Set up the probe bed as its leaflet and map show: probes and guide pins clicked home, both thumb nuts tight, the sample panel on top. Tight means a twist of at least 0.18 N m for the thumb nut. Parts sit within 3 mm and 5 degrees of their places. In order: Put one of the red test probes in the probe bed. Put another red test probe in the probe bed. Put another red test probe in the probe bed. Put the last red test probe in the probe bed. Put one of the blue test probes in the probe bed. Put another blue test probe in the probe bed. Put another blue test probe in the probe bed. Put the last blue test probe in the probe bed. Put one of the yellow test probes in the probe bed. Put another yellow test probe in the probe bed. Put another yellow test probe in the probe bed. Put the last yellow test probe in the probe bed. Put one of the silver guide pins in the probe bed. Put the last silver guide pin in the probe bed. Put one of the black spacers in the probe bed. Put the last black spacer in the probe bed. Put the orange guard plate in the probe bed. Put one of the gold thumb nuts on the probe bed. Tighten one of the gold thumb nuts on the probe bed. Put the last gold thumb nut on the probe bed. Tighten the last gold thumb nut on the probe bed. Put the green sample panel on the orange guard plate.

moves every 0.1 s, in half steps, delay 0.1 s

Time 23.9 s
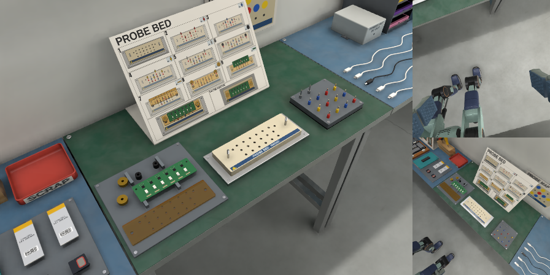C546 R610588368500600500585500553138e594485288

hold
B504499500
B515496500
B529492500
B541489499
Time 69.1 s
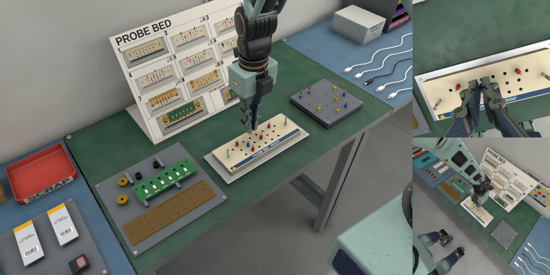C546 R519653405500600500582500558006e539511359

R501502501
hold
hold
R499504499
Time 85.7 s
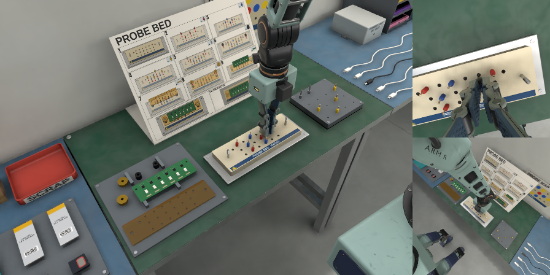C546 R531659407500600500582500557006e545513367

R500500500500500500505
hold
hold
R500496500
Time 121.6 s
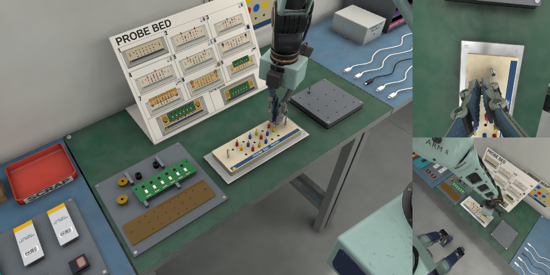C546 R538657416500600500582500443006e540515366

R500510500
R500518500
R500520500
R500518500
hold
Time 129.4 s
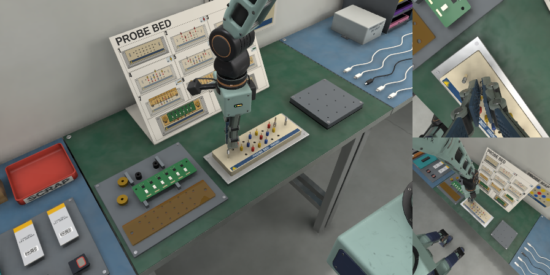C546 R507656394500600500475500597006e543511364

hold
hold
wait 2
R500510500
R500518500
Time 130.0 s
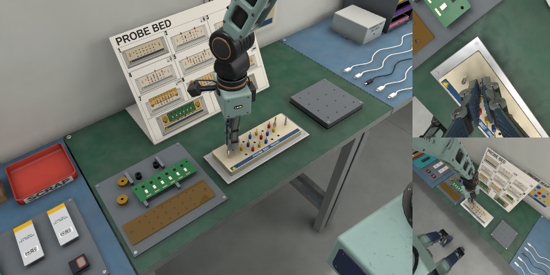C546 R507657394500600500475500597006e543512364

R500520500
R500518500
hold
hold
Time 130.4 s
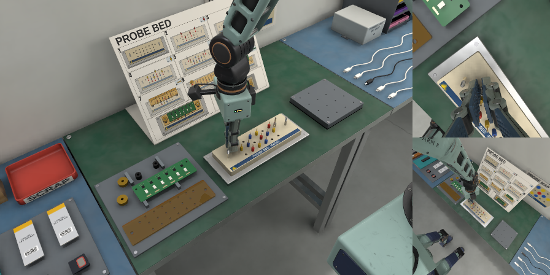C546 R507659394500600500475500597006e542514365

R500504500
R500500500500500500514
R500500500500500500505
hold
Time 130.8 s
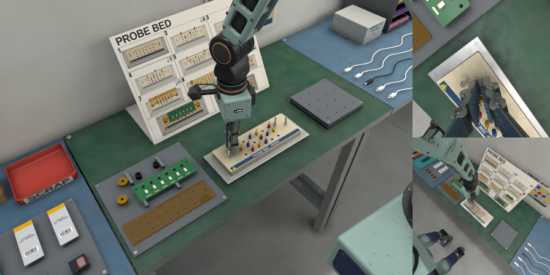C546 R507659394500600500475500597009e542514365

hold
R500496500
R500482500
R497464500
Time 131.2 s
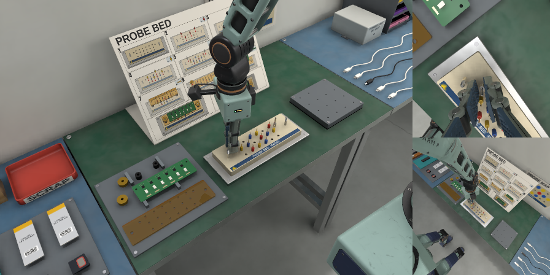C546 R507659394500600500475500597011e542514365

R479450497500498500500
R456450492500496500518e493480469
R424466488500490500500
R406488484499484499500
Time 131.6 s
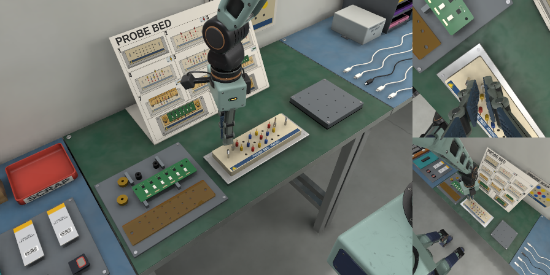C546 R502649393499600500474500596012e543509360

R397498485500482497500
R393500484500480500500
R393500481501478501500
R399504483501480501500
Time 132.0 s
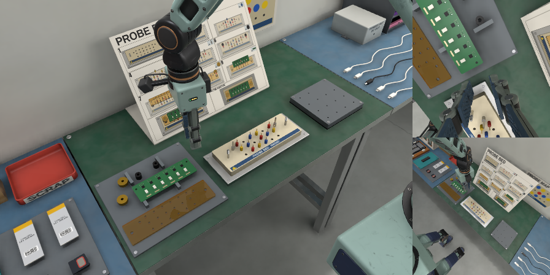C546 R480648389501600499461501592029e533515358

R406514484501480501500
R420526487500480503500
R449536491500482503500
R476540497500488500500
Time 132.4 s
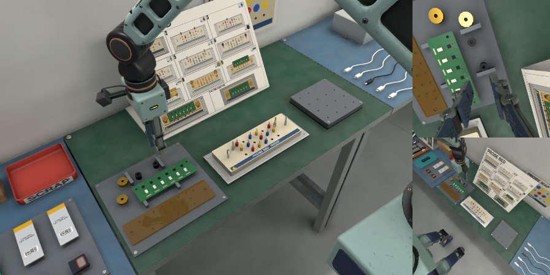C546 R460651386501600500447500585029e522526358

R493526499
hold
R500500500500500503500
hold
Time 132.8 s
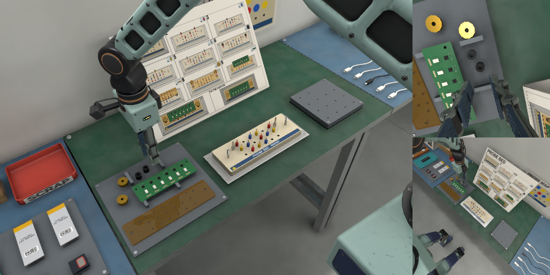C546 R457656385501600500443501582029e519531359

R497500500500496500500
R488500495500470500500
R477502490500442500500
R477506490500424500500
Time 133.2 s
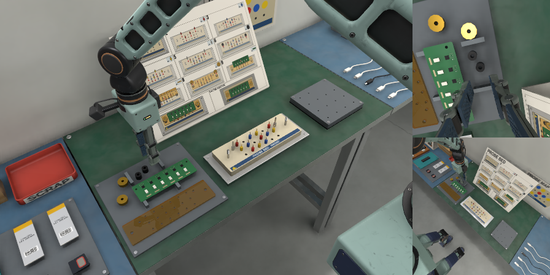C546 R455656384500600500435500576029e519531359

R483508492500420500500
R491506498500450500500
R496502499
hold
